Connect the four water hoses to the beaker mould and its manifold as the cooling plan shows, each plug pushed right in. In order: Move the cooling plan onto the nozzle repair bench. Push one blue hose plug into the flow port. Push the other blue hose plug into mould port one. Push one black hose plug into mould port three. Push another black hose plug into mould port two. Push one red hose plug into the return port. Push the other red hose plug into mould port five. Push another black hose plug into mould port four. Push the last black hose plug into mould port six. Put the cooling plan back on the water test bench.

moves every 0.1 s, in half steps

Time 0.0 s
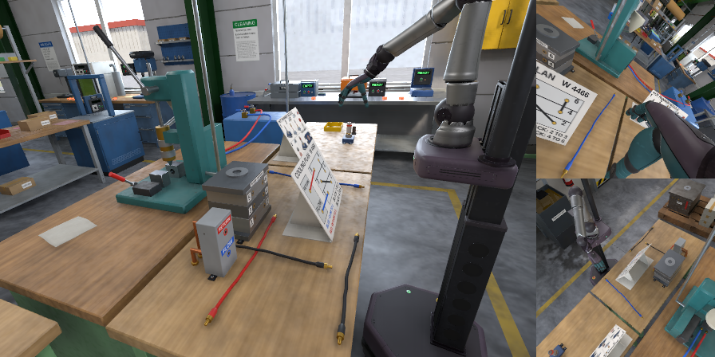C525 R599564576500600500412500548096t515488623i521606624m504606625r487607622l472604602e660473495

R502500500
B502504496
B508513485
B517526471
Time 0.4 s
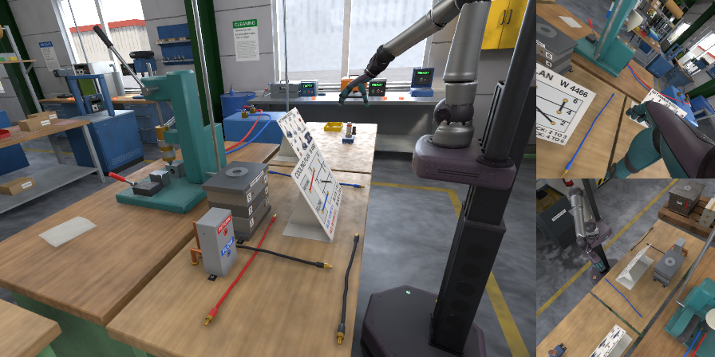C525 R599564576500600500414500551096t515488623i521606624m504606625r487607622l472604602e658473494

B525537458
B530546448
B533550443
B534550442
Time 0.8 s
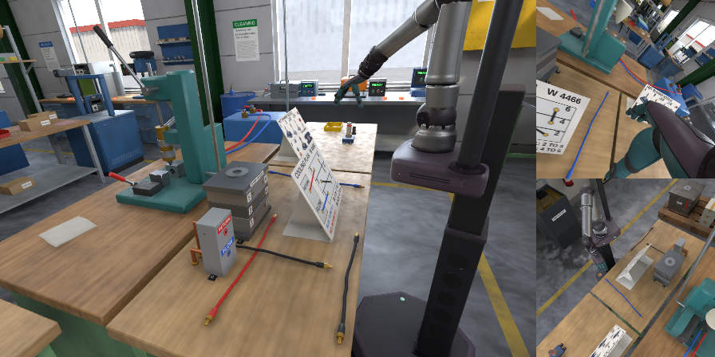C525 R593564576500600500421500561096t515488623i521606624m504606625r487607622l472604602e641473487

B532546446
B526539454
B519529466
B511517480
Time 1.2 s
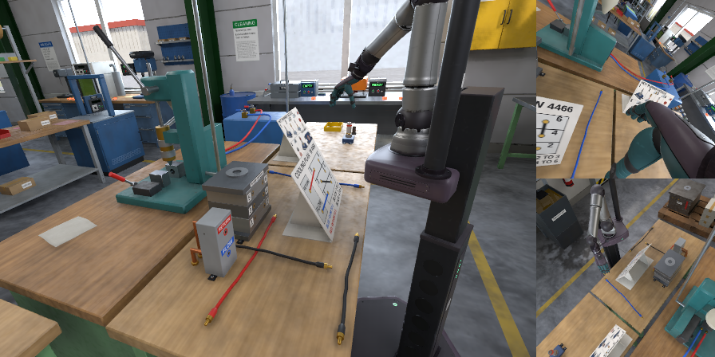C525 R587564577500600500431500572096t515488623i521606624m504606625r487607622l472604602e623473483

hold
hold
hold
hold
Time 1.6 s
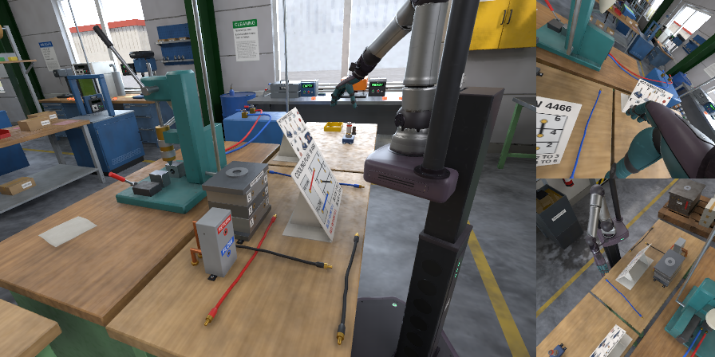C525 R588564578500600500431500572096t515488623i521606624m504606625r487607622l472604602e621473483

hold
hold
hold
hold
Rm500499500
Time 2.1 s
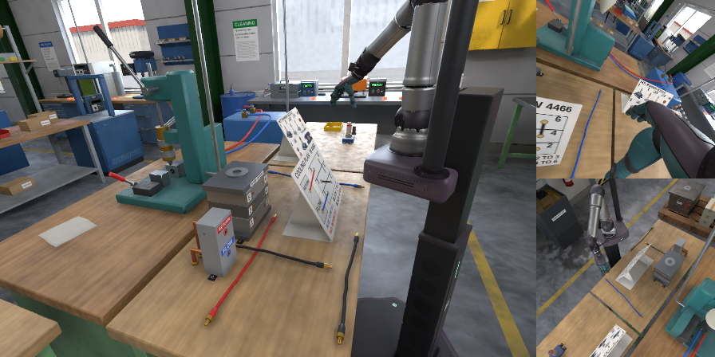C525 R587564578500600500431500572096t515488623i521606624m504606625r487607622l472604602e621473483

Ri498500500m500488501r500494501l500499500
Ri496500500m500457488r500467498l502482507
Ri495500500m502442464r502439474l505451500
Rm502458455r502446453l507438474
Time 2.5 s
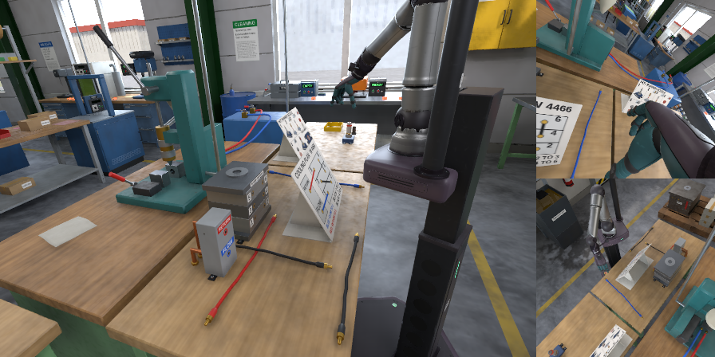C525 R587564578500600500431500572076t515488623i517605624m505552601r487554607l474567608e621473483

Ri498500500m502482466r504471452l505458454
Rr502494474l503487462
Rm500498493r500499492l501500483
Rr500500495l501500494
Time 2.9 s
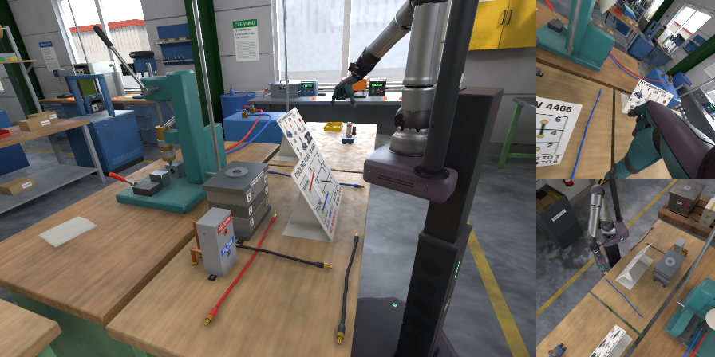C525 R587564578500600500431500572072t515488623i515605624m506544576r490540570l479539563e621473483

R494504492499498498500t500510501i500490501l500500496
R474512477495492496500t500512501i500489501
R447524456490486490500t500513500i500487499l500500499
R417538431485478485500t500510496i500487489
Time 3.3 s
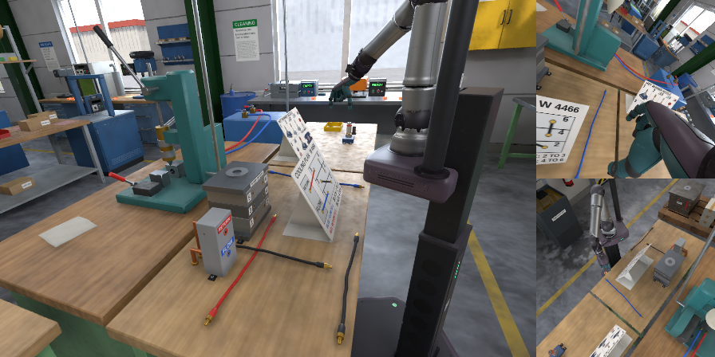C525 R582566573503600497428505569050t515502624i515591624m506543575r490540566l479539560e621473483

R395548411482472480500t500511490i500485483
R384554401481470476500t501512484i501489486
R382554398481468476500t501510486i501490493
R381556396482468475500t501512492i501497498
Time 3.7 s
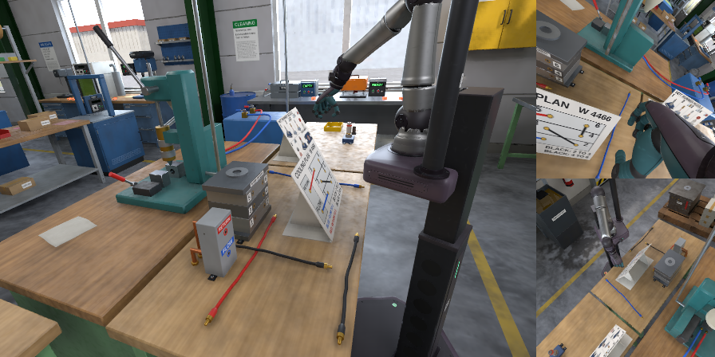C525 R564575557518598488419522554027t517516608i516574608m506543575r490540566l479539560e619473486

R381556396484468475500t500507498i500497500
R380556394486468474500t500504499i501493498m500500498r500501499l500500499
R381556392489468474500t499498500i500497500m500500499l501500500
R382558391489468474500t500501499
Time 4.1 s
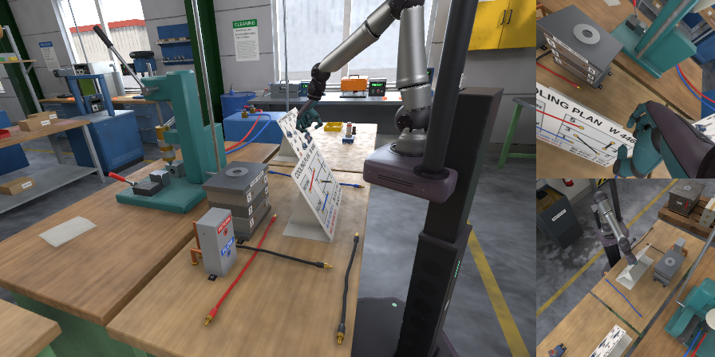C525 R545584540535592485415538536021t516521607i517570607m506543573r490540566l479539559e610475495

R396560399491470475500t500503499i500496499l500500499
R422564415493476479500t501512496i502488495m500500497r500500497l500500498
R455560438495482487500t501501500i500501500m500500501r500500501l500500501
R485550460496490493500l500500501
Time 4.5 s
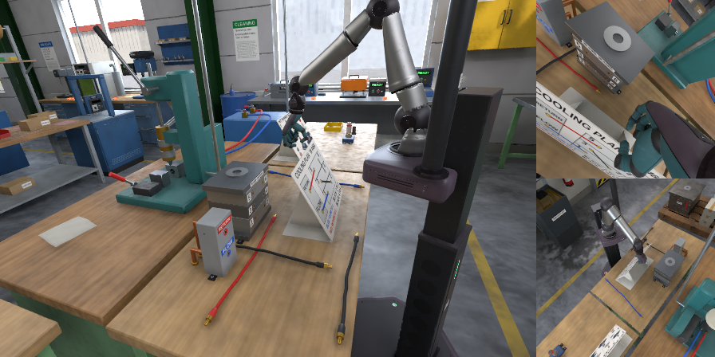C525 R532594527548587487416549523012t517527605i518566606m506543573r490540565l479539559e596480502

R505536479t500495502r500500502
hold
hold
hold
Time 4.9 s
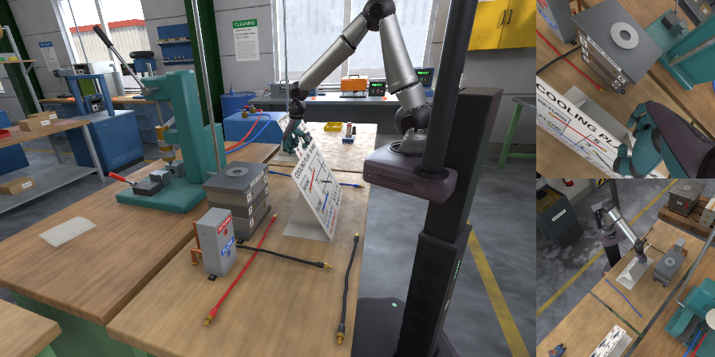C525 R533598525548587487416550522018t517524606i517570607m506543574r490540566l479539559e593481504

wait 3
R505498502
hold
hold
R504498500
hold
hold
R511508494502498499500t500505500i500496500
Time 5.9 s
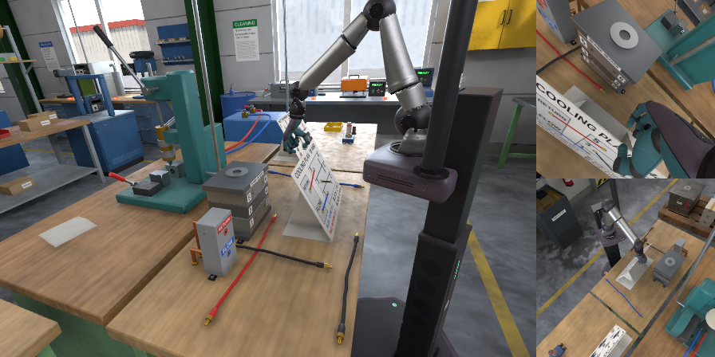C525 R533598525548587487416550522018t517524606i517570607m506543574r490540566l479539559e594481503

R519520492
R526532489i500496500
R529540491i500495500
R526538493t500501500
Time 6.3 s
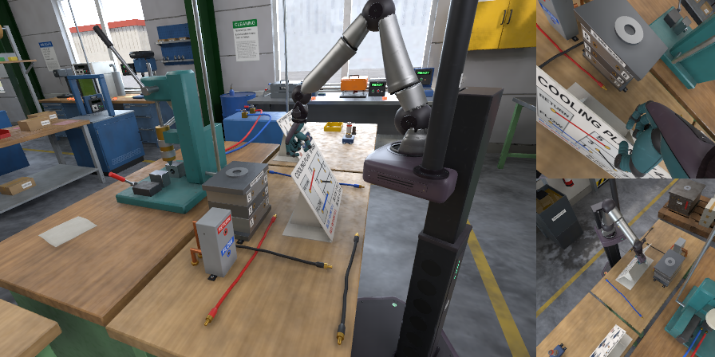C525 R536602524549586488416550521011t517529606i517566608m506543574r490540566l479539559e593481504

R522532495t501502500i501495500
R516522496t501503500i501495500
Rt500503500i500495500
R508506498t500503500i500495500
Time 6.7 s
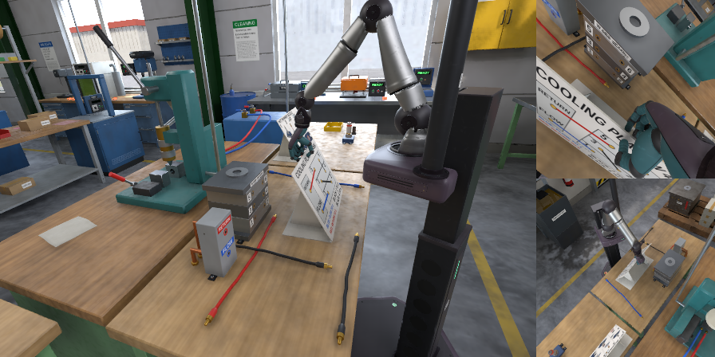C525 R539607523549586488416550521005t518531606i518560608m506543574r490540566l479539559e592482505

R506502499t500503500i501495500
Rt500503500i501495500
R504500500t500503500i501495500
Rt500499500i500499500
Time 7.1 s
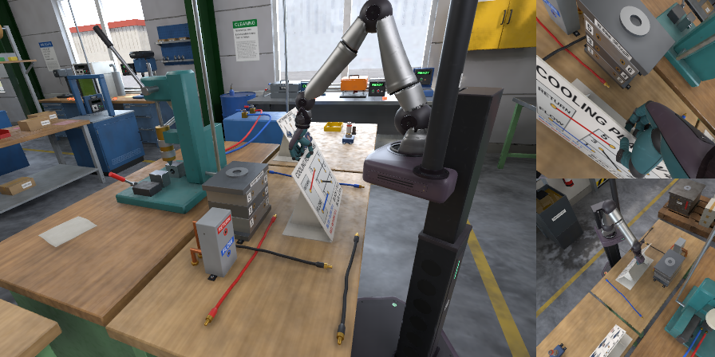C525 R539607523549586488416550521000t518534607i519554608m506543574r490540566l479539559e592482505

Rt500504497i500496497m500500499r500500499l500500499
Rt502512492i502490492m500500497r500500497l500500497
Rt503520487i504484487l501500497
Rt503520487i504486489m500500497r500500497
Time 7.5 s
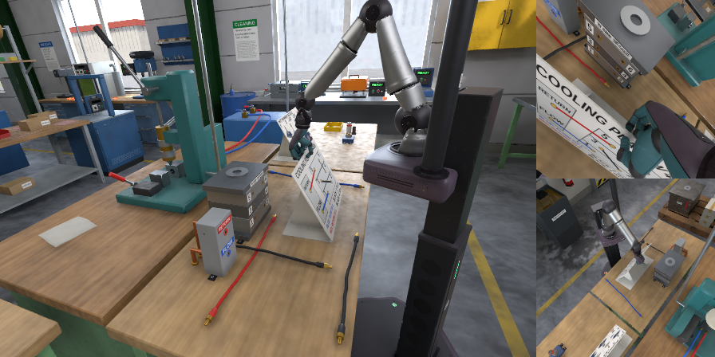C525 R539607523549586488416551521000t518536605i520550605m506545573r490540563l479539557e592482505

Rt503522487i504483489m500500497r500500497l501501498
R508496498r500500497l501501498
R518490495i504483488m500500497r500500497l500500498
R534482491t503522485i504483487m500500497r500500497l500500498
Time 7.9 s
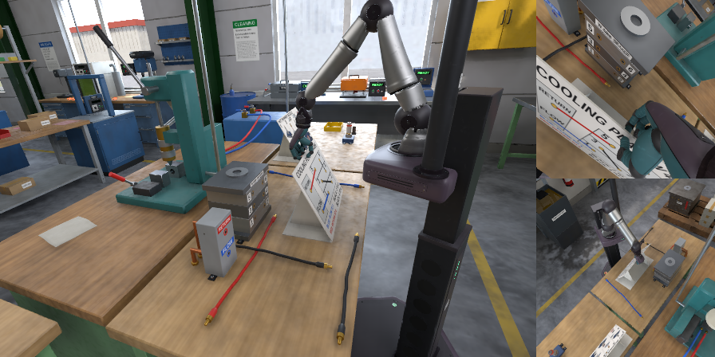C525 R540606523549586488416550521000t518536606i520550606m506545570r490540560l479540554e593481504

R544472485
R543462486m500500497r500501497l500501498
R527452490
R517448502i504483486m500500497
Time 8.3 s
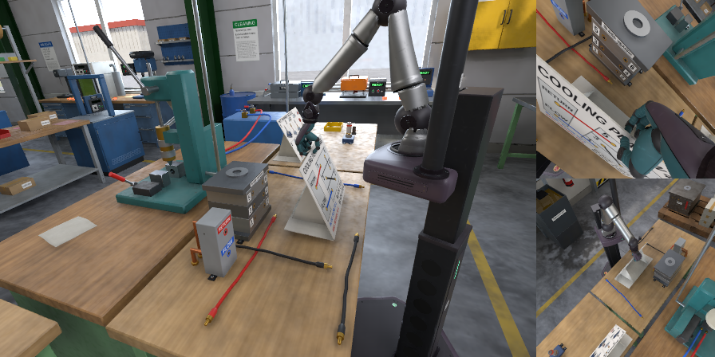C525 R546601521548587488416550522000t518536607i520550607m506546566r491541557l479541552e600478500

R513448516m500500497r499501499l500501499
R519460531
R527474542
R536488554m500500498r500502499
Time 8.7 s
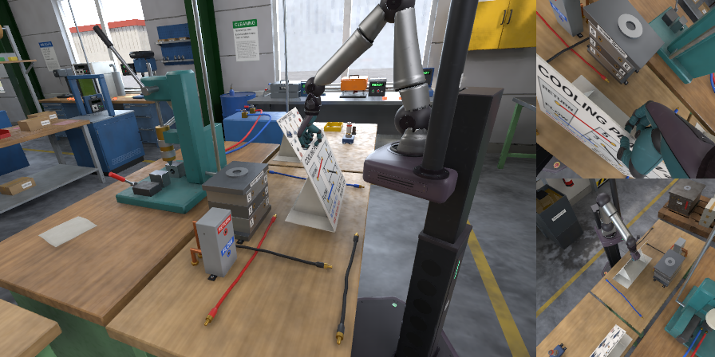C525 R549595525548587488416550521000t518536607i520550607m506546564r490542556l478542551e605476497

R539496565
R544498574
R550498580
R553498587
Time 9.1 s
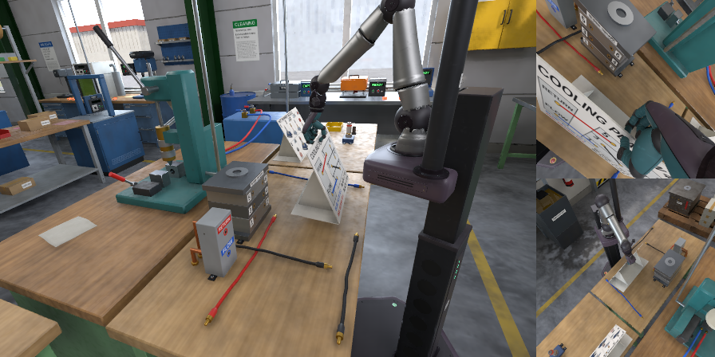C525 R555595538548587488416550521000t518536607i520550607m506546562r490543556l478542551e606477500

R560498595
R563498600
R564496606
R568498609
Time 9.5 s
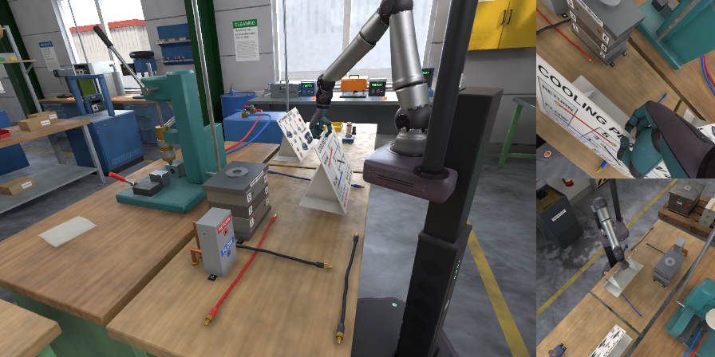C525 R565595554548587488416550521000t518536607i520550607m506546562r490543556l478542551e607478506

R569498613
R571498616
R572498618
R573498620
